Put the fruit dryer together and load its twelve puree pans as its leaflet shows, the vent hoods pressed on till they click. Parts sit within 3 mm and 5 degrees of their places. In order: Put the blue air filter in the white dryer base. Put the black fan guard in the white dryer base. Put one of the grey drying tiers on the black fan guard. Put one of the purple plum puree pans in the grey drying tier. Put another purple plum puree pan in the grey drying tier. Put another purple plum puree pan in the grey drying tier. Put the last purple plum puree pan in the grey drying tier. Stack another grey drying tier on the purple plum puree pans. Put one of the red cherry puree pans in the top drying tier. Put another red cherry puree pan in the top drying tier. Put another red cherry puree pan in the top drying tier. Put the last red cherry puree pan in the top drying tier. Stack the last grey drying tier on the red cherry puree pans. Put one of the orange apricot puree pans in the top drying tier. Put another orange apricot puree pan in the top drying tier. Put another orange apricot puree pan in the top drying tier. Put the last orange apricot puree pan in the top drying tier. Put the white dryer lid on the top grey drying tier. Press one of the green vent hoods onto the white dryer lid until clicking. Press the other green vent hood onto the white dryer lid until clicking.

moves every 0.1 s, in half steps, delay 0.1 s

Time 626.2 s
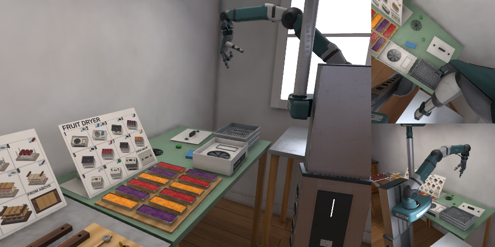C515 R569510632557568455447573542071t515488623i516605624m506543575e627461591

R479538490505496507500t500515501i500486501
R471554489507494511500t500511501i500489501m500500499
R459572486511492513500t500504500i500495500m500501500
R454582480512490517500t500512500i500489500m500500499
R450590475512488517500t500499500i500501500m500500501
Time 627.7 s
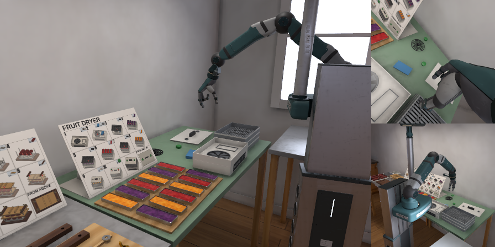C515 R535572615531594487414534538044t515506625i516587626m506543574e615467582

R451594461510490521500
R454594459510488521500
R454594457508488521500
R454592457508490521500
R456592458508490521500
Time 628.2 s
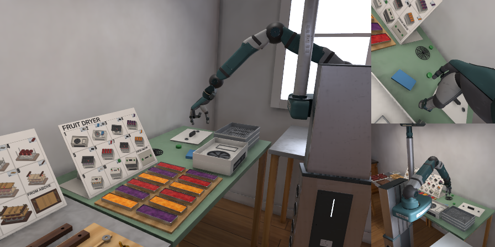C515 R522596605515599496406516531044t515506625i516587626m506543574e605478580

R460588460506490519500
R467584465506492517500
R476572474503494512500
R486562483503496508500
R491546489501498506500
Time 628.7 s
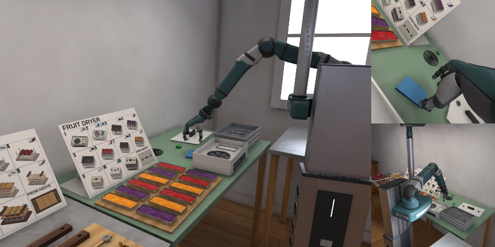C515 R513616597503600502403502525044t515506625i516587626m506543574e596494577

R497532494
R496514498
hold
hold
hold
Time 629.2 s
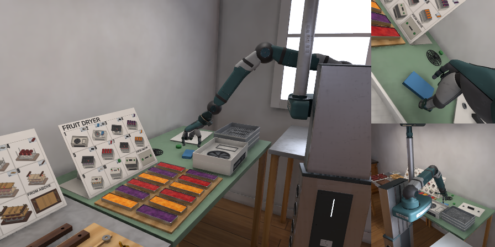C515 R512622596501600502403500525044t515506625i516587626m506543574e594501576

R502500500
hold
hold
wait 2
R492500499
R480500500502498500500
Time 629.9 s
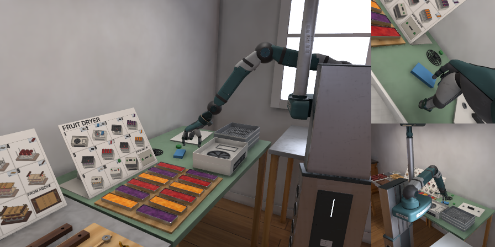C515 R512622596501600502403500525044t515506625i516587626m506543574e594501576

R462500500502496500500
R448498501502494500500
R446500501502494500500
R450498501504494500500
R462498500
